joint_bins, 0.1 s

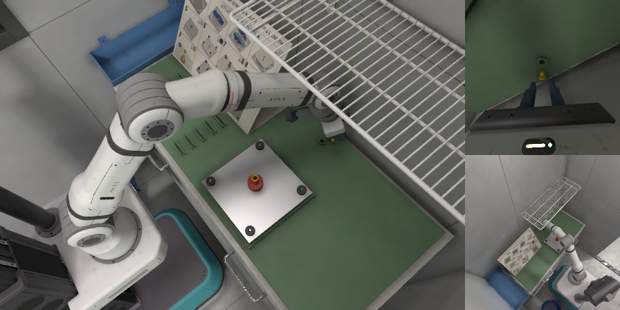R joints 15 35 83 -7 43 19, 712 -193 65, 30 -17 -94, 49 87 0, 27. Torso joints 358. Base. Camera 262 -434 868, 21 41 -89, 80 -60 -9

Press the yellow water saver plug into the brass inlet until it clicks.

128 130 127 127 127 131 62 128 128 128 128
